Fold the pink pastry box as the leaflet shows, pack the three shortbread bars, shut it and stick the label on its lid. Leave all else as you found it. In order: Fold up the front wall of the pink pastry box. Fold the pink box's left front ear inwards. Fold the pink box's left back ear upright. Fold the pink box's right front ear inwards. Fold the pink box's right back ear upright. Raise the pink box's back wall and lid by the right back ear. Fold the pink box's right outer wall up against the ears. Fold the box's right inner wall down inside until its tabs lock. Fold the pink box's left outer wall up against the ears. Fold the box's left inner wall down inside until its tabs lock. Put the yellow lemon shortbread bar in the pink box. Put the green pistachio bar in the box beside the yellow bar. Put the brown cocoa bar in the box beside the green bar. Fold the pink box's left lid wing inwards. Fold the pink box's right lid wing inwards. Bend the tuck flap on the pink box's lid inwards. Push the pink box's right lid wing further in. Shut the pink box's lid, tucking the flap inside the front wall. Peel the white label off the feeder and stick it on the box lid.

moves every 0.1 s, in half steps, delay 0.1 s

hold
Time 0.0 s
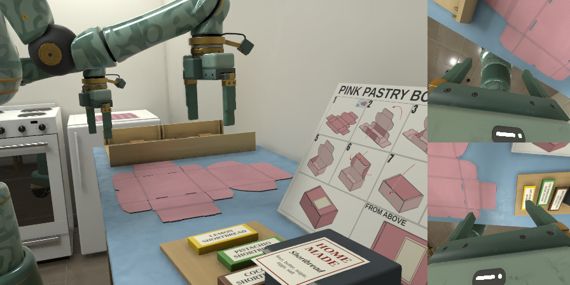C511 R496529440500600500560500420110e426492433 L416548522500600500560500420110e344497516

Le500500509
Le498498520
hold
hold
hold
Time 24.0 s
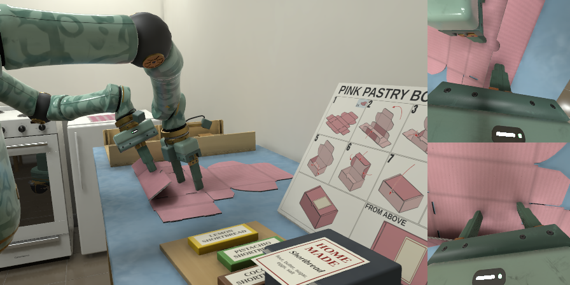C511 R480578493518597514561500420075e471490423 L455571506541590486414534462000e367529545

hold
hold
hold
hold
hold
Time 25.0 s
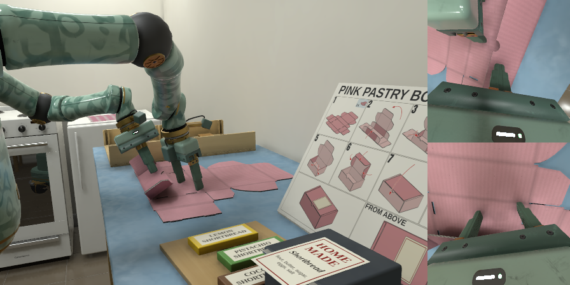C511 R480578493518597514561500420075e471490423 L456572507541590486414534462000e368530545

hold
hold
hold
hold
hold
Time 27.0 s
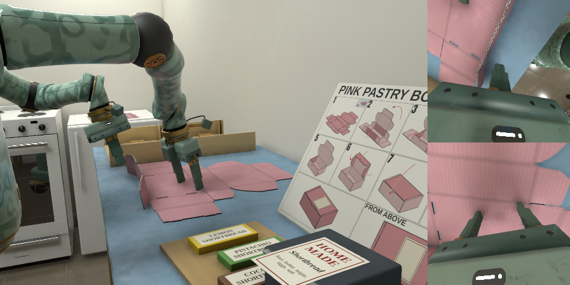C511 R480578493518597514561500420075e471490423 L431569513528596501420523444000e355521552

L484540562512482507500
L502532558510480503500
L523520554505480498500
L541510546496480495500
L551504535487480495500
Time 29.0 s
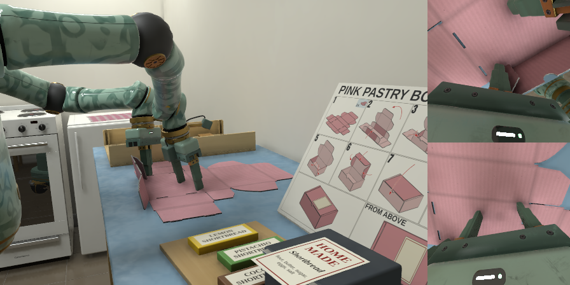C511 R480578493518597514561500420075e471490423 L449576510506598482462485408000e378522545

hold
hold
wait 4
L502502501499498502500
L514500508498486503500
L526500515497472505500
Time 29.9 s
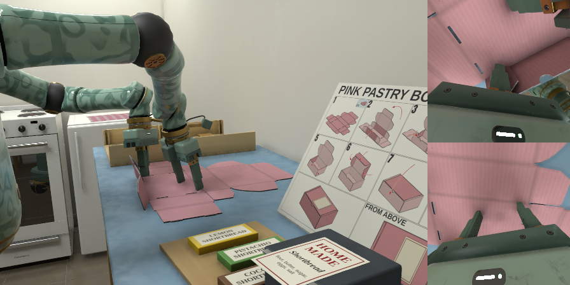C511 R480578493517598514561500421075e471490423 L449576510505598482466485407000e378522545

L533500518497466505500
L538500526497464505500
L553498548497466505500
L565498573499468506500
L556500588506470506500
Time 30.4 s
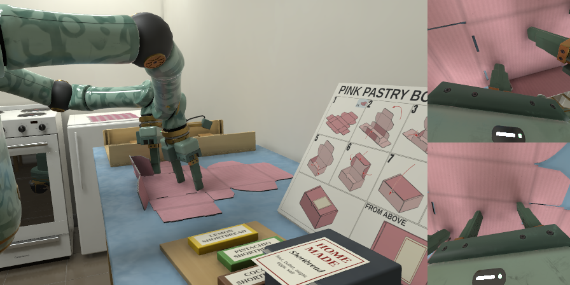C511 R480578493518597514561500421075e471490423 L460575518505598481497481402000e387519541

L540504593515474506500
L532504595518476508500
L531504593518476508500
L531504593518476508500
L529504587518478505500
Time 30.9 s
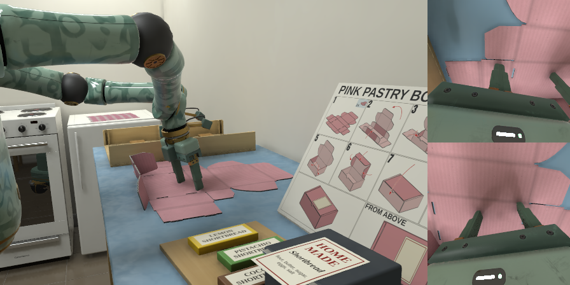C511 R480578493517598514561500421075e471490423 L470576542501600494522494403000e400513533

L520508559514486503500
L508514527508494502500
L502518508
L501518503
L502514501
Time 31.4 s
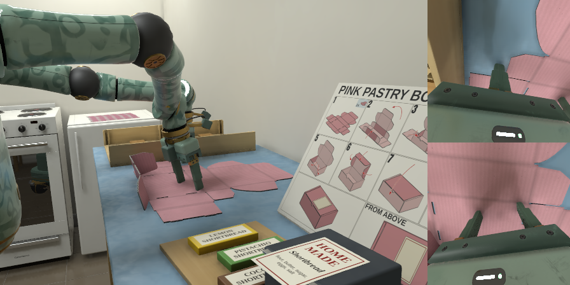C511 R480578493517598514561500421075e471490423 L473579551499600501530501405000e407511526

hold
hold
L501504494500504500500
L499502486500508500500
L501502482500508500500
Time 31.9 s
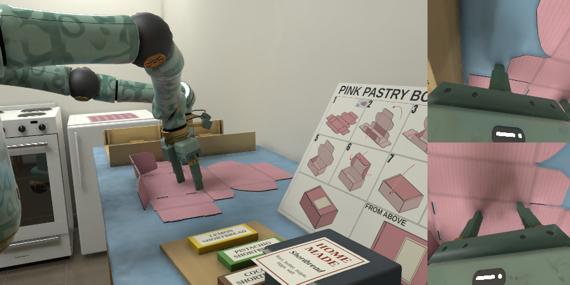C511 R480578493517598514561500421075e471490423 L473579550499600502528502404000e405512528

L503502486501504498500
L505500491502502485500
L506498494502500471500
L504496493494500465500
L502494492485498464500
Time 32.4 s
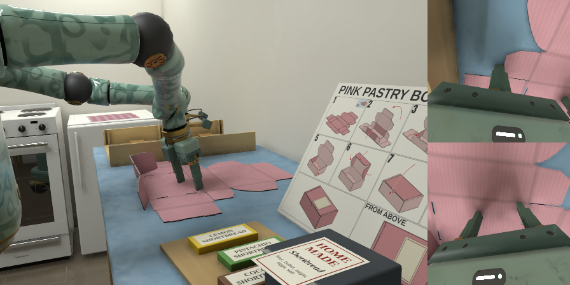C511 R480578493517598514561500421075e471490423 L473579549513599504527501404000e393517538

L502490492475492475500
L502486492468488484500
L504478489463492488500
L505472487465496489500
L509466480470498492500
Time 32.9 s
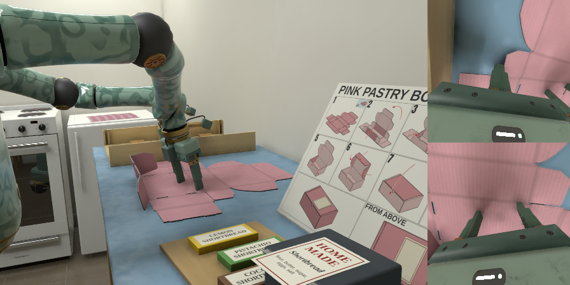C511 R480578493517598514561500421075e471490423 L473575547532593482531472409000e385519543

L512466470477500496500
L519478458484508507500
L523492451491516520500
L525498447495516529500
L522500448496514528500
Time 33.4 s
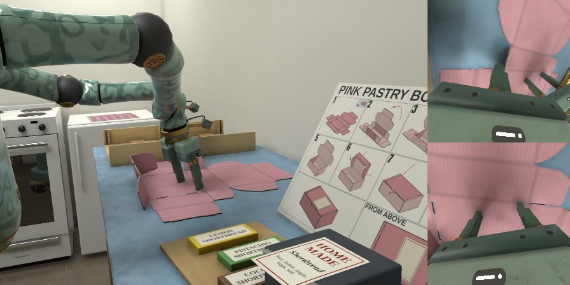C511 R480578493517598514561500421075e471490423 L477569538523591466529460413000e397514536

L520508447496508519500
L518520451
L515528456
L515530460
L512528470
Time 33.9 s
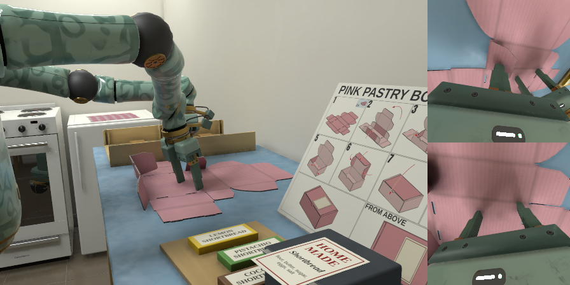C511 R480578493517598514561500421075e471490423 L481573525511593464529462412000e405515527

L509524480
L505516491
hold
hold
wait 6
R499514497 L481500494505500498500
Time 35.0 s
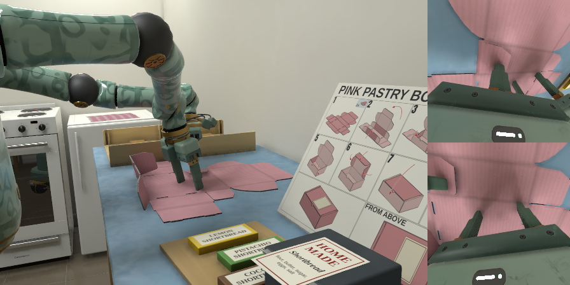C511 R480578493517597514561500421075e471490423 L482576521511593464529462412000e406516525

R499506497 L458496486509498496500e427522569
R498496495498502499460 L443496482513496493500
R500480475497512498460 L458494481517496494500
R499462449496522500460 L476494482523496492500
R488456427493528508464 L491494479526500490500
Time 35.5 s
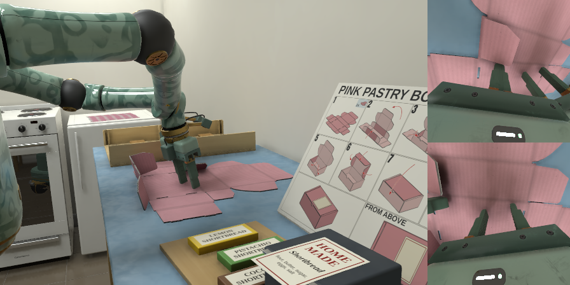C511 R480574488519598510554499416025e473484420 L473575517518596479530474408000e391519538

R473454416490528513500 L498496476527504488540
R459444418494524510500e513426452 L500498475529506489540
R449436428499520506500e502418455 L502498476528506491540e502500497
R436452446500514504500 L501498473528506491540e508500493
R429476463497508505500 L500500475526504490540
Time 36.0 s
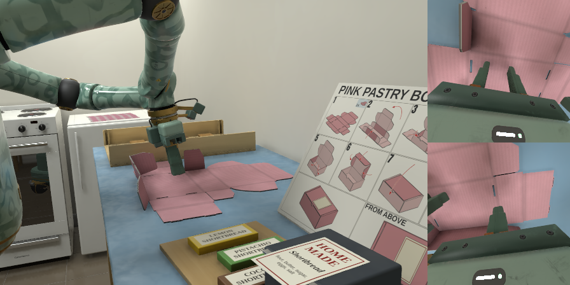C511 R471561471513599505538499407000e475466408 L473575511527596500525493403055e391519538

R427490471496506507500 L501510487517502494529
R423492473498504508500 L500520496
R423492473498504508500 L498526499
R430500474497504505500 L498524499
R457540483501502494500 L497520501
